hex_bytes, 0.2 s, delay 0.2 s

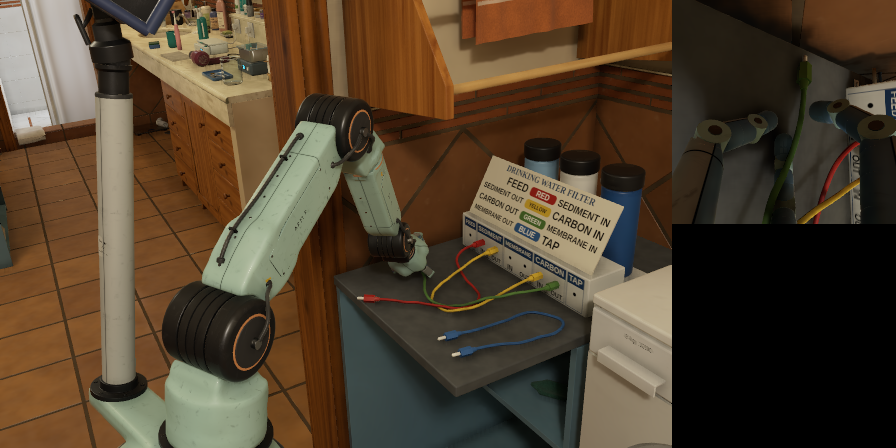R 140 745 1404, 30 62 72, 92 -39 -5, 27, tips 0 -15 147, 30 17 146, -13 7 146. Base. Camera 1487, -3 41 91, 100 7 0

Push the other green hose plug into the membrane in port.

800800800800800800D03800800800800800800800800800800800800
